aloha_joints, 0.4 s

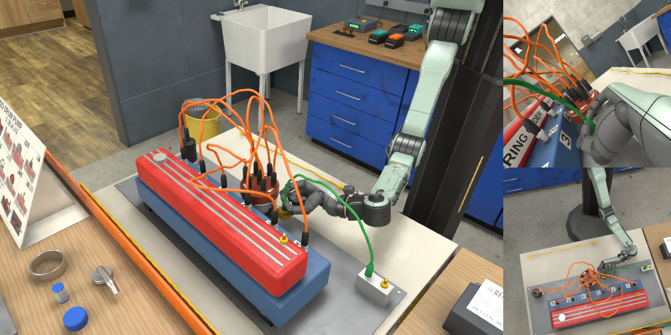R joints -44 28 69 -76 -89 162, 702 250 899, 95 -8 -30, -9 -100 1, 0, tips 24 42 126, 25 69 129, 8 54 76, -13 52 67. Torso joints 569. Base. Camera 982 1008 1618, -20 -78 -59, -97 25 -1
[-0.763, 0.490, 1.202, -1.331, -1.549, 2.820, 0.00, 0.024, 0.042, 0.126, 0.025, 0.069, 0.129, 0.008, 0.054, 0.076, -0.013, 0.052, 0.067, 0.569, 0.000, 0.000, 0.000]

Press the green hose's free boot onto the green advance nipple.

[-0.750, 0.427, 1.281, -1.309, -1.446, 2.769, 0.00, 0.027, 0.070, 0.110, 0.030, 0.042, 0.110, 0.008, 0.054, 0.075, -0.013, 0.052, 0.067, 0.568, 0.000, 0.000, 0.000]
